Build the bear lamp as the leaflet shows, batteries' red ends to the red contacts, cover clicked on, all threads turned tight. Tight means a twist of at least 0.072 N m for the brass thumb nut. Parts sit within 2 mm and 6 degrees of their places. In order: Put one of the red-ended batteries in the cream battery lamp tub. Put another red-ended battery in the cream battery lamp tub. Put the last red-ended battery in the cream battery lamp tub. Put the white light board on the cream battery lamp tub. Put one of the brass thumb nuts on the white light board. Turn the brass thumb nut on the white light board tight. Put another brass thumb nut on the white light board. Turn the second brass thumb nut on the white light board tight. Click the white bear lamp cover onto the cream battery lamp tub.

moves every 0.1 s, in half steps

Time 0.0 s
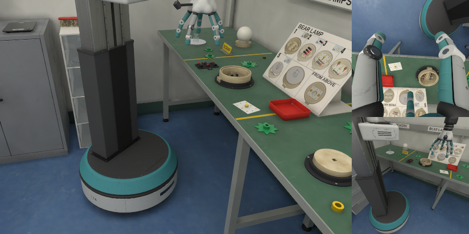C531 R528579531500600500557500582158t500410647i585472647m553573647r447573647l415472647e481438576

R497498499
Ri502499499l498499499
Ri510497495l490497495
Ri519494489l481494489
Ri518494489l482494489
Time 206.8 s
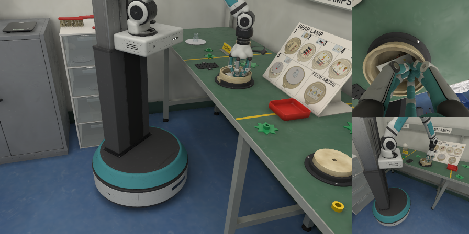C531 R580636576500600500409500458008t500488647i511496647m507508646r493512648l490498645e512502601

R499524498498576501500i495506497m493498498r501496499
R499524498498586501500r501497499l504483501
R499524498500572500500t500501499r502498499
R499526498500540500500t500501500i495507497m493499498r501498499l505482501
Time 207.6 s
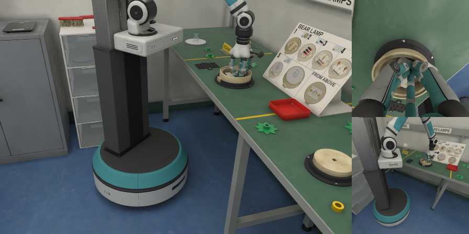C531 R580636576501600500401501515008t500488647i511495647m507507647r493511648l491498647e512502602

Rt500501499i495508495
R501520497
R501504497m491501498l503480500
R501496497500484500500i495507496m494501499
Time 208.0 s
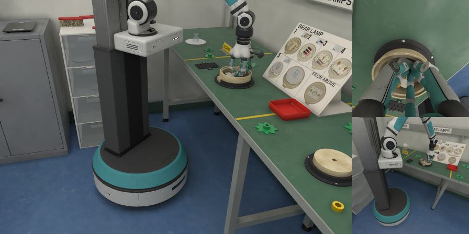C531 R580636576500600500401500515011t500485648i510499646m504510646r491511648l490491647e512502602

R499494498500442500500i499501499m499499499l501494499
R496494501499410498500i501498501m502498500r503498498l501503499
R496496501499398498500i502497502l500505499
R497498499500394500500m502498500r503498498l500504499
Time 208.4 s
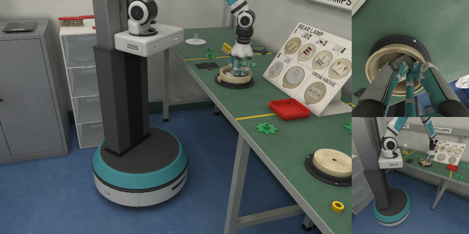C531 R580635576500600500408500460010t500485648i511497646m505510647r491510648l489493647e511501602

R499500498500394500500m501499500l500504500
R497500499500396500500l500502500
R497498499500396500500i499500500m501499500
R497498499500394500500
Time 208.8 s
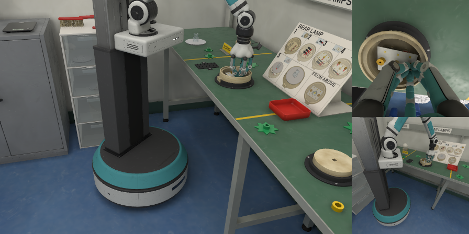C531 R580635576500600500463500407009t500487647i512497647m506510647r492510647l489496647e511501602

R497500499500394500500
R497500499500394500500
R497498499500394500500
R497498499500396500500
